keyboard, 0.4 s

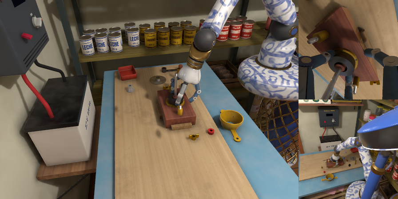R 105 509 686, -30 95 -4, 59 15 -79, 72, tips 0 -42 146, 42 24 147, -36 22 146. Base. Camera 593, -3 60 80, 100 5 0

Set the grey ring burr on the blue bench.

> r6 x17 middle 0 -1 -1
